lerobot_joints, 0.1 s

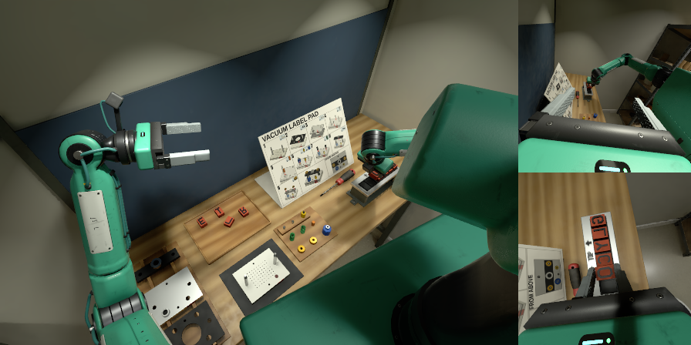R joints 84 72 -107 114 -125 87 127, 496 -498 981, 8 -47 -88, -98 -20 1, 35. L joints 46 20 -7 109 -70 89 -21, 518 104 1343, -13 -98 -16, -98 11 14, 110. Torso joints 757. Camera 78 161 1696, 62 -27 -73, -43 -90 -2
{"right_j1.pos": 83.8, "right_j2.pos": 72.1, "right_j3.pos": -106.6, "right_j4.pos": 113.5, "right_j5.pos": -124.8, "right_j6.pos": 86.9, "right_j7.pos": 126.7, "right_grip.pos": 32, "left_j1.pos": 45.7, "left_j2.pos": 20.2, "left_j3.pos": -7.1, "left_j4.pos": 109.3, "left_j5.pos": -70.5, "left_j6.pos": 88.7, "left_j7.pos": -21.1, "left_grip.pos": 100, "t1.pos": 756.7}

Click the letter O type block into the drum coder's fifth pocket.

{"right_j1.pos": 83.6, "right_j2.pos": 71.9, "right_j3.pos": -106.6, "right_j4.pos": 113.8, "right_j5.pos": -124.8, "right_j6.pos": 87.1, "right_j7.pos": 127.2, "right_grip.pos": 18, "left_j1.pos": 45.7, "left_j2.pos": 20.2, "left_j3.pos": -7.1, "left_j4.pos": 109.3, "left_j5.pos": -70.5, "left_j6.pos": 88.7, "left_j7.pos": -21.1, "left_grip.pos": 100, "t1.pos": 756.8}
